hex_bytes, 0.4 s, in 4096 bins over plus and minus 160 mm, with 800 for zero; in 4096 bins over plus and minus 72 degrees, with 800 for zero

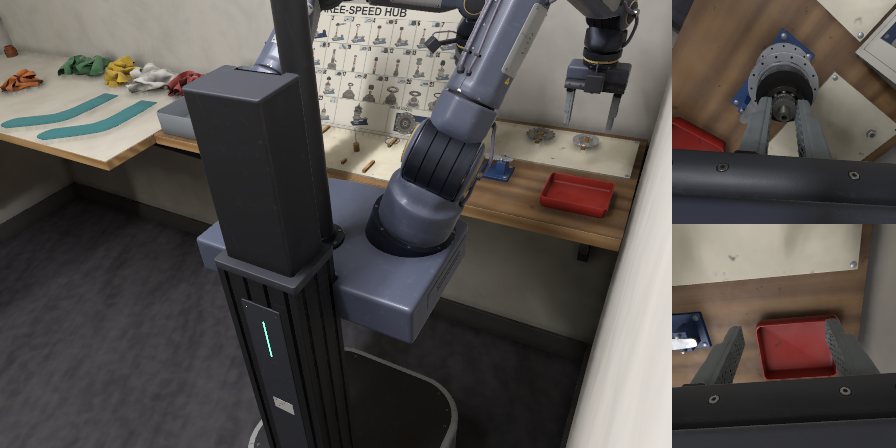R 488 521 1030, 0 100 0, 86 0 -51, 72. L 253 496 1112, 0 100 1, -3 -1 100, 21. Base. Camera 1501, -5 58 81, 100 9 0

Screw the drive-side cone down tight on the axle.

8D57F687180080080058C807802800801801807AD5800800800
